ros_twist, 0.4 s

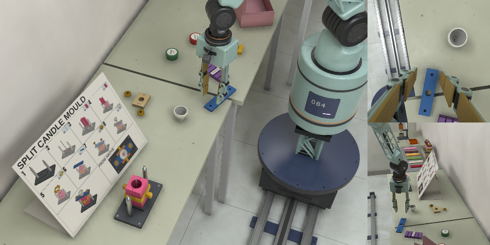R 407 -384 93, 9 0 -100, -29 -96 -2, 58. Base. Camera 1635 -8 1419, -61 -24 -76, -37 93 0

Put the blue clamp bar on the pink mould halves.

twist: {linear: {x: -0.140, y: 0.026, z: -0.064}, angular: {x: 0.01, y: 0.13, z: -0.10}}
gripper: {position: 0.058}
cmd_vel: {linear: {x: 0.000, y: 0.000}, angular: {z: 0.000}}
